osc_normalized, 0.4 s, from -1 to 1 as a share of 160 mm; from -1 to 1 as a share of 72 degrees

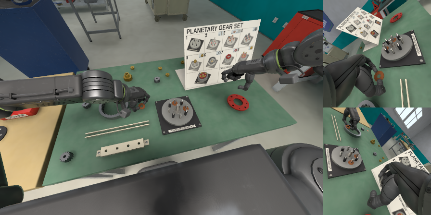R 353 -342 181, 1 0 -100, 82 58 0, 26, tips 14 13 90, 13 66 92, 5 37 62, -8 34 55, -18 33 49. L 383 12 107, 0 1 -100, -59 81 1, 12, tips 15 -22 91, 15 -55 92, 5 -38 53, -8 -35 48, -18 -35 44. Base. Head -12 57. Camera 121 -16 482, 53 -12 -84, -22 -98 0

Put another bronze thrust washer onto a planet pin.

[0.000, -0.002, -0.001, 0.000, 0.000, 0.000, 0.35, 0.000, 0.000, 0.000, 0.000, 0.000, 0.000, 0.000, 0.000, 0.000, 0.000, 0.000, 0.000, 0.000, 0.000, 0.000, -0.039, -0.553, -0.062, -0.003, -0.005, -0.059, 1.00, 0.000, 0.000, 0.000, 0.000, 0.000, 0.000, 0.000, 0.000, 0.000, 0.000, 0.000, 0.000, 0.000, 0.000, 0.000, 0.000, 0.000, 0.000, 0.000, 0.000]
